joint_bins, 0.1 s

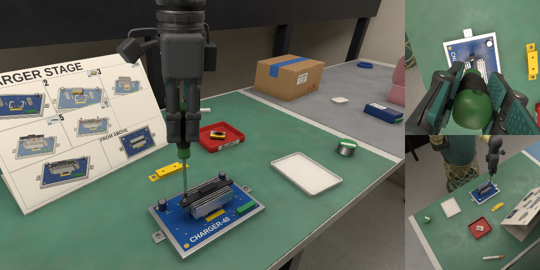R joints 160 -3 27 88 -7 -73 133, 694 47 240, 1 0 -100, 97 -25 1, 31. Torso joints 470. Base. Camera 341 163 440, 79 -34 -51, -38 -92 3

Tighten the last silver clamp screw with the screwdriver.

123 136 139 128 115 126 95 51 128 128 128 128
